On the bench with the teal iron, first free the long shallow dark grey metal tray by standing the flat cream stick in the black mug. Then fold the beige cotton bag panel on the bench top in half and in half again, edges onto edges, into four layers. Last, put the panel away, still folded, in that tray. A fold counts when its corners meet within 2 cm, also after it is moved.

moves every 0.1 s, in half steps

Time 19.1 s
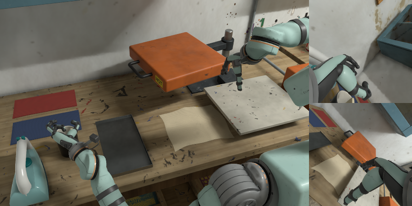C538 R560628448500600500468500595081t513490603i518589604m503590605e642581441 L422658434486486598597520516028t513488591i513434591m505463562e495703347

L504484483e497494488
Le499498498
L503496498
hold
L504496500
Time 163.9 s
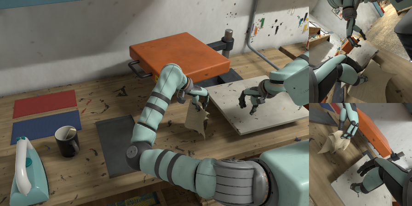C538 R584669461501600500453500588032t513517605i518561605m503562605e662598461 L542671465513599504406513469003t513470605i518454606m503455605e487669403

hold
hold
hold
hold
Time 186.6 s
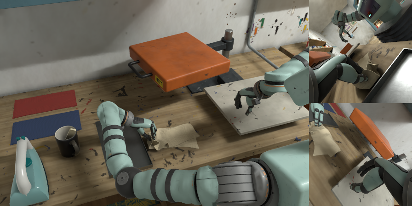C538 R578670461500600500452500588032t513517605i518561605m503562605e658599461 L495698454534594504407534487000t514469606i517456606m503458607e480677384

R419512505501498502500
R407516505501496502500
R403518506502496503500
R404526507
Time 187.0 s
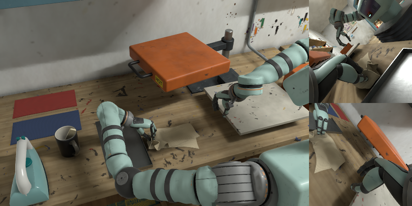C538 R557675463500600501450499587032t513517605i518561605m503562605e639603461 L494699454534594504407534487000t514469606i517456606m503458607e480677384

R408536507502498503500
R414546508
R419556510
R428562509
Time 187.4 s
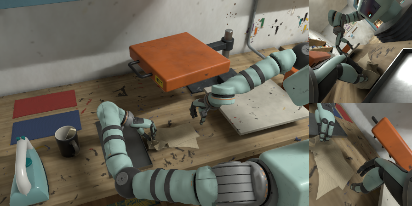C538 R540685465500600501450499586032t513517605i518561605m503562605e621614459 L495699454534594504407534487000t514469606i517456606m503458607e480677384

R441566508
R463562504
R485556502
R500546500
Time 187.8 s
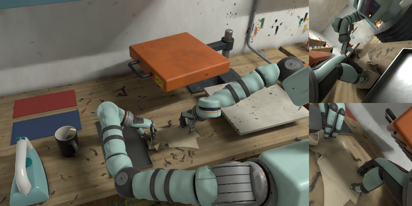C538 R531699467500600501450499586032t513517605i518561605m503562605e611626457 L494699454534594504407534487000t514469606i517456606m503458607e480677384

R503532498
R511518498 L503496501
R521506496 L499492506501500502500
R530498496 L498490508499500503500
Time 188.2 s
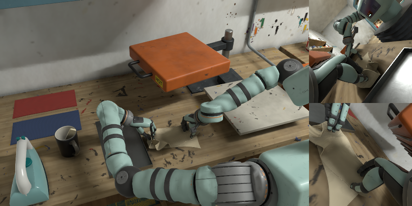C538 R533704466499600502449498586031t514518605i518561605m503562605e612628458 L494698455533594505407533487000t514469606i517456606m503458607e481676385

R536500497t499499500 L498490508499500503500
R537500499t498498500 L496488509499500503500
R536500497 L496488509499500503500
R535500495 L496490509
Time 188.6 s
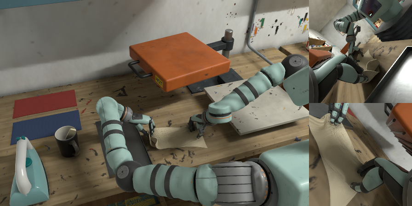C538 R540704466499600502449498586030t514519604i518561605m504562605e617625461 L493696457532595504406532487000t513469606i517456606m503457608e481674388

R533498496t497497500 L496490509499500503500
R527500498t497496500 L499490506
L501494502501498502500
R505498497t500499500
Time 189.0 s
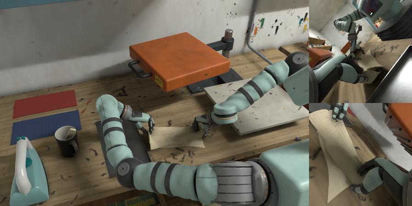C538 R544704465499600502449498586034t512516604i518562605m504562605e620624462 L492696459531595504406531486000t513469606i517456606m503457608e481673390

R503498498t501501500m500499500 L501496497501500502500
hold
Ri499500500
hold
L507486496500496500500
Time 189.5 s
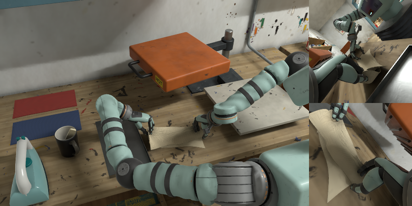C538 R544704465499600502449498586033t512517604i518562605m504562605e620624462 L492696459530595504406531487000t513469606i517456606m503457608e481673390

L514466492499492503500
L521454485499488506500
L527448479499486506500
L530448477499488503500
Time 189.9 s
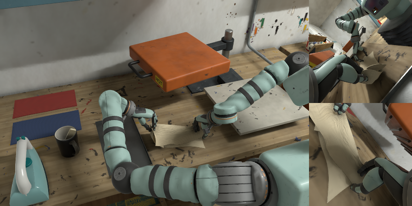C538 R544704465499600502449498586033t512517604i517562605m504562605e620624462 L496687456527596506406527478000t513469606i517456606m503457608e478671384

L534454472500488500500
Rm499499499 L533460470500490500500e493502469
Ri500499501 L533464473501492497500
L523474481501494497500
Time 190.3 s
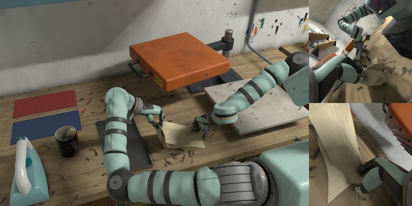C538 R544704465499600502449498586032t512517604i517562605m503561605e620624462 L503679450526596508408527471000t513469606i517456606m503457608e476670377

Rm500501500 L511486491
Rm501501501
hold
hold
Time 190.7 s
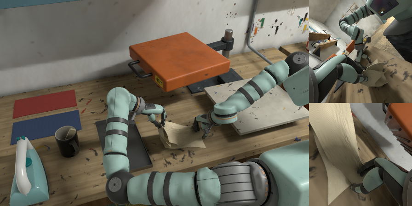C538 R544704465499600502449498586032t512517604i517561606m503562605e620624462 L504678449526596508409527470000t513469606i517456606m503457608e476670375

hold
R513500502i501501499 L501512509501500497500
R520500506 L499528522501502494500
R525500510e524508516 L498534527503504493500
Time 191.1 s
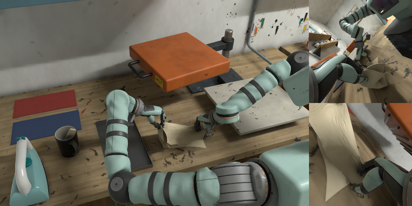C538 R547704466499600502449498586032t512517604i518561605m504562605e621623463 L503682453529595508409531472000t513469606i517456606m503458608e477672378

R526498512i500501500e523506514 L496536528503504493500
R525498510 L499536529502504492500
R521498508 L500534526504504491500
R521498508i499500500m499500500 L499532524504504491500
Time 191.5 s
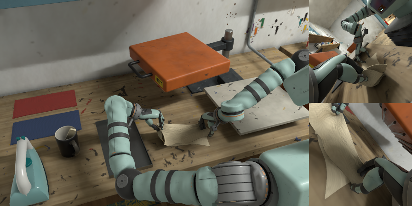C538 R551704469499600502449498586033t512517604i518562605m504562605e626623465 L502691459537593509411538475000t513469606i517456606m503458608e481678384

R520498509 L499530524504502491500
R517498508 L500528523504502491500
R516498507 L500528519504502491500
R512498504 L499522514503500493500
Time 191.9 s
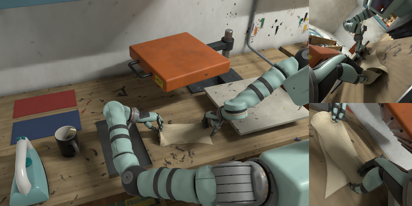C538 R554704471499600502449498586033t512517604i518562605m503561605e629623467 L502698464544589510414545478000t513469606i517456606m503458608e485681389

R509498504 L500516512502500496500
L501508506
Ri500500501
hold
Rm501501500
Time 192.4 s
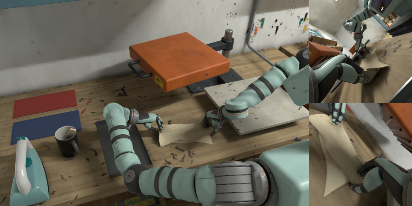C538 R555704471499600502449498586033t512517604i518562606m503561605e630623467 L502700466545588511414547479000t513469606i517456606m503458608e486682391

hold
L502498499
L503498501
Ri499499499m500499500 L501498513499498503500
L502498529500496504500
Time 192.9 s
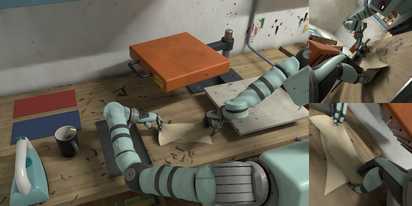C538 R555704471499600502449498586033t512517604i518562606m504562605e630623467 L502700467544589511414546478000t513469606i517456606m503457608e487681393

L502500538499494506500
L502500538499494506500
L505498539499494506500
Ri501500500m499501500 L507496538499494506500
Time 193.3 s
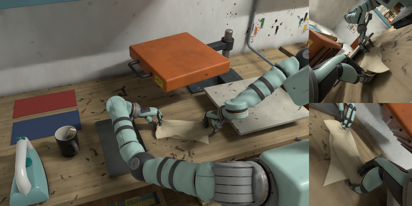C538 R555704471499600502449498586032t512517604i517562605m504561605e630623467 L502701477541591512413542474000t513469606i517456606m503457608e490678401

L510496536500494504500
L510496531500496504500
L506496517
Ri500499500 L502496503501498502500
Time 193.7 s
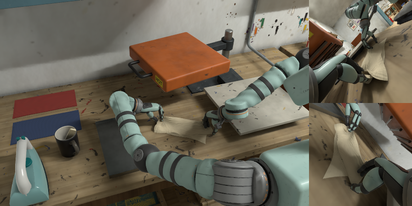C538 R555704471499600502449498586033t512517604i518562605m503562605e630623467 L503701483538592512413540472000t513469606i517456606m503457608e493676407

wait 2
Ri499498500
hold
Li500509497
Ri500498500 Lt500492497i501502499m500501497
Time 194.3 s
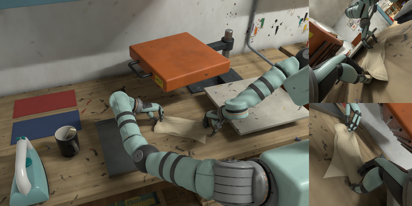C538 R555704471499600502449498586033t512517604i517562605m503562605e630623467 L503701483538592513413540471000t513469606i517456606m503457608e493676407

Lt500507499i501489501m500489499
Ri500498500 Lt499516498i500480500m500478499
Lt500518499i500478499m500482499
Lt500513499i500486498m500486498
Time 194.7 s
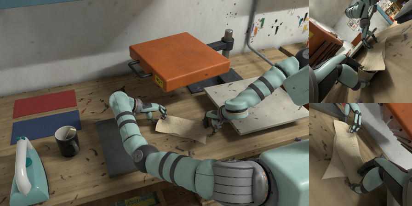C538 R555704471499600502449498586033t512517604i518561605m503562605e630623467 L503701483538592513413540471028t513481605i518441607m503440607e493676407

Lt500506500m500495499
L503496498
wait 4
Ri500499500
hold
hold
hold
R503496498
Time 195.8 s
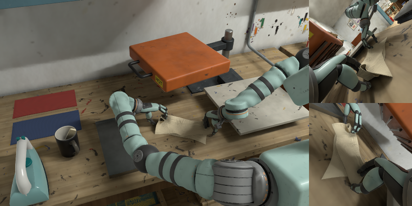C538 R555704471499600502449498586033t512517604i518561605m503562605e630623467 L503701483538592513413540471040t513487605i518435606m503434606e493676407

R503486498 L493490493
R503474498 L483484487
R503468498500504500500i500501500 L483478484499492503500
R504470500500512500500 L487476482496484505500
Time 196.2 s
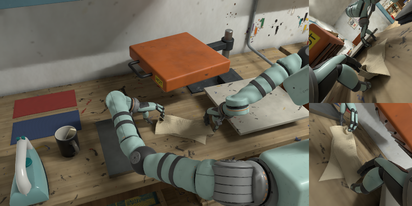C538 R555699471499600502452498588032t512517604i518561605m503562605e631620466 L499698481536592514414539467040t513487605i518435606m503434606e490675404

R507476500500516500500 L491476482497478507500
R507482500500516500500 L495476484497476507500
R504484500500516500500 L496476486497476507500
R504484500500516500500 L498478485497476507500
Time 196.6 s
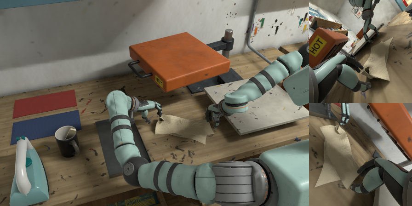C538 R556696471499600501463498593033t512517604i518561605m503562605e630617465 L497693478528594517420533451040t513487605i518435606m503434606e485677395

R507484500500516500500 L500482484495474508500
R507484500500516500500 L503484486493472507500
R504484500500516500500 L509488488491470508500
R504486500500514500500 L514492489490468506500
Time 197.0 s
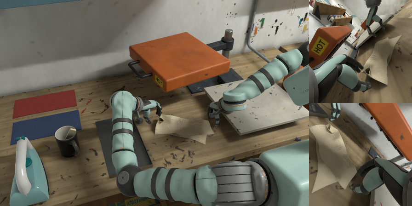C538 R557693472499600501475498597033t512517604i518561605m503562605e628614463 L497691475518597517431525432040t513487605i518435606m503434606e481677386

L517494490488468507500
L517496490489468509500
L517494490489466509500
L514494489490466506500e492490491
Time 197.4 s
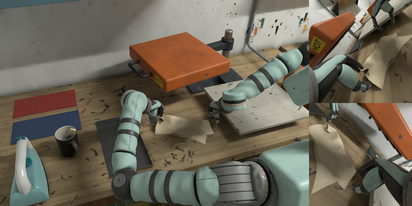C538 R557692472500600501476499597033t512517604i518561605m503562605e628614463 L500690473508599511450514414040t513487605i518435606m503434606e478674381

L514494489490468506500
L515494491490470506500
L512494493491476505500
L509496495493482504500
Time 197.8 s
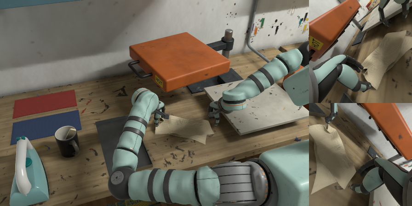C538 R557692472500600501476498597033t512517604i518561605m503562605e628614463 L502690471502600506469506405040t513487605i518435606m503434606e477671379

L505496497
hold
hold
Rt500498500i500503500m501502500 L501496497502508499500t500496500i500504500m500504500
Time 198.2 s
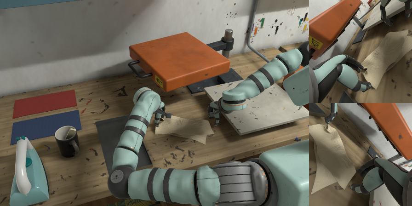C538 R557692472500600501476499597033t512517604i518561605m503562605e628614463 L503690471502600505471505404040t513487605i518435606m503434606e477670380

R503496498 L501496494503518498500t500494500i500506500m500506500
Ri500502500m500502500 L500498493503526498500t500498500i500501500m500501500
L500498493504532495500t500494499i500504499m500502499
L500498493506534494500t500498500i500501500m500502500
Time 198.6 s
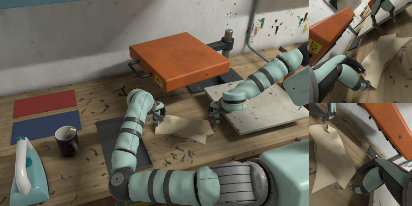C538 R557692472500600501476498597037t512515604i518564606m503564605e628614463 L502690470506600507451509413030t513482604i518440605m503439605e477672379

L499498494504534495500t500496499i500504499m500503499
L499498494504536495500t501491498i500507499m500504499
L500498493505536497500t500501500i500499500m500501500
L500498493505534497500t500502501i500497501m500499501
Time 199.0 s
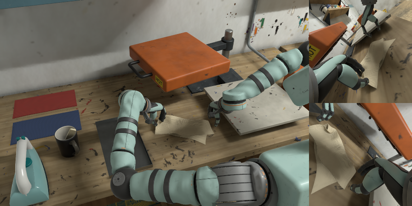C538 R557692472500600501476498597037t512515604i518564605m503564605e628614463 L502691469511599508432514428021t513477603i518444605m503442605e478673381

L500496493504534495500
L499496494506534494500i500499500m500499500
L499498494506534494500t500501500
L500498493504536495500
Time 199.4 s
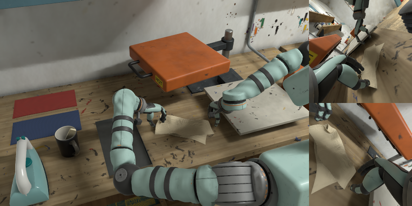C538 R557692472500600501476498597037t512515604i518564605m503564605e628614463 L501691467519598509414521453028t513481605i518441605m503440605e480674385

L500500493503536498500
L500502496504532495500
L501504497503530493500
L501510497501526494500
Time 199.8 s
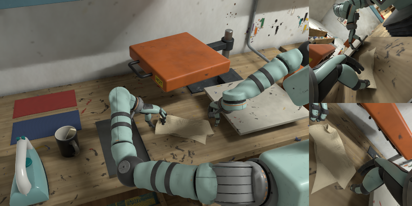C538 R557692472500600501476498597037t512515604i518564605m503564605e628614463 L501692467524597506407525473028t513481604i518441605m503440605e482672391

R502500499 L502514499501522494500
R497512502501502502500 L502514499501520494500
R491524508501504502500 L500514500501518494500
R488530507500506500500 L501516502500518493500
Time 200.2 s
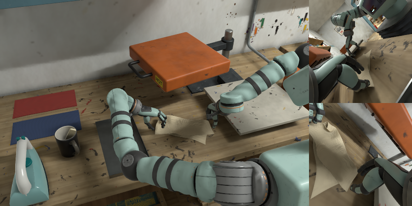C538 R556695473499600502478498598037t512515604i518564605m503564605e626616463 L501696467530595503405530489028t513481604i518441605m503440605e484672397

R491532505 L501516502501518494500
R497528502 L504516507502514496500
R503522501 L509516511501508497500
R503518498 L510514513500504500500
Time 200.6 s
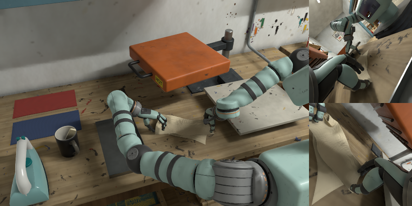C538 R554702474500600502480498598037t512515604i518564605m503564605e623621463 L501700468534594500406534499028t513481604i518441605m503440605e488672403

R503514498 L510510513
R502506499 L507504507
hold
hold
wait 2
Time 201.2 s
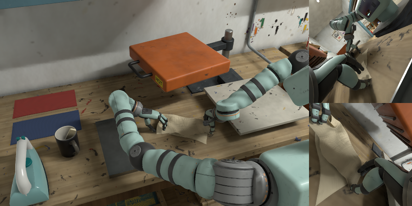C538 R554704474499600502480498598037t512515604i517564605m503564605e623622463 L502702471534594500406534500028t513481604i518441605m503440605e490672405

R503502498t501503500i500497500m500497500 L505498497t500497500i500503500m500503500
Rt500508500i500491500m500492500 L506498499t500495500i500505500m500505500
Rt501503500i500497500m500499500 L506498499t500495500m500505500
Rt501509499i500494499m500498500 L508498498t500495500i500505500m500505500
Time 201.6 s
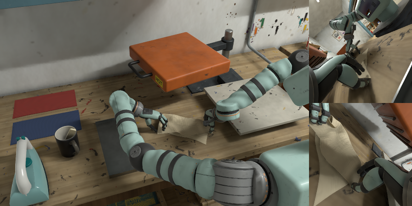C538 R554704474499600502480498598029t513519604i517560606m503560605e623622463 L503703471534594500406534500020t513477604i518445605m503444605e490672405

Rt501514497i500490498m501496499 Lt500496500i500505500m500505500
Rt501516496i500489498m501494499 Lt500496500i500505500m500505500
R503502498t501512497i500490498m500495499 Lt500496500i500505500m500505500
R503502498t501509497i500491498m500496499 Lt500496500
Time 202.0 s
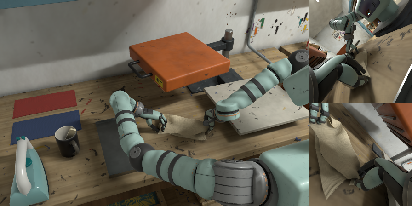C538 R554704474499600502480498598011t513531602i518554604m504556604e623623463 L503703470534594500406534500009t513472605i518451605m503451605e490673405

Rm500496499 Lt500497499i500503499
R503502498t501508498i500493498m500496499 Lt501490497i499507498m500503499
Lt501485494i499510496m500505497
Ri499493498m500496499 Lt501486495m500505498
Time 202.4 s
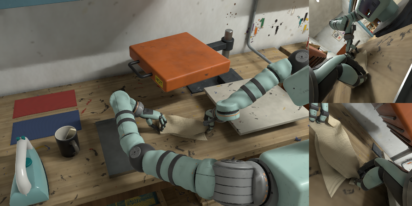C538 R554704474499600502480498598009t514532602i518552604m504554604e623623463 L503703470534594500406534500000t513467603i517455604m503454604e490673405

Rt501509497 Lt501488496
Ri499492498m500496499 Lt501489496
Lt501490496
Rt501509497m500495499 Lt500492497i500506498
Ri500493498 Lt500494498i500505498m501502499
